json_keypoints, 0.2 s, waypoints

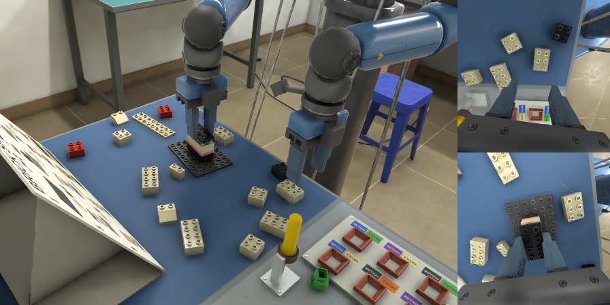R 317 -75 74, 0 0 -100, -99 17 0, 31. L 275 174 98, 0 0 -100, -99 15 0, 52. Base. Camera 785 457 539, -58 -55 -59, -72 69 7
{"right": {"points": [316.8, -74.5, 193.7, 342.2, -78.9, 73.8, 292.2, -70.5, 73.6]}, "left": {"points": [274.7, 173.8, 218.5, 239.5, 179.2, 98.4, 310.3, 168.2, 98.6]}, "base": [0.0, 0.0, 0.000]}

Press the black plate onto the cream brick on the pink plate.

{"right": {"points": [315.9, -74.8, 187.3, 326.5, -76.5, 67.4, 306.5, -73.2, 67.3]}, "left": {"points": [274.8, 173.8, 218.5, 239.6, 179.2, 98.4, 310.4, 168.2, 98.5]}, "base": [0.1, 0.1, 0.000]}
